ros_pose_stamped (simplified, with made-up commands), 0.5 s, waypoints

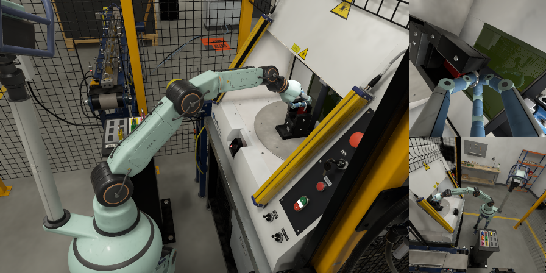R 497 -652 300, 33 -76 -56, 22 -52 83, 5, tips 0 -12 147, 8 5 147, -8 5 146. Base. Camera -564 -414 929, 75 14 -64, 20 -98 2
pose: {position: {x: 0.4968, y: -0.6524, z: 0.3001}, orientation: {x: 0.866, y: 0.180, z: 0.096, w: 0.457}}
gripper: {position: 0.0046}
thumb: {thumb_x: 0.0000, thumb_y: -0.0124, thumb_z: 0.1472}
index: {index_x: 0.0077, index_y: 0.0046, index_z: 0.1466}
middle: {middle_x: -0.0083, middle_y: 0.0047, middle_z: 0.1462}
base: {forward: 0.0000, left: 0.0000, turn_left: 0.000}

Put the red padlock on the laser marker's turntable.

pose: {position: {x: 0.4933, y: -0.6438, z: 0.2928}, orientation: {x: 0.865, y: 0.178, z: 0.100, w: 0.458}}
gripper: {position: 0.0026}
thumb: {thumb_x: 0.0000, thumb_y: -0.0104, thumb_z: 0.1464}
index: {index_x: 0.0074, index_y: 0.0044, index_z: 0.1465}
middle: {middle_x: -0.0076, middle_y: 0.0048, middle_z: 0.1455}
base: {forward: 0.0001, left: -0.0001, turn_left: 0.000}
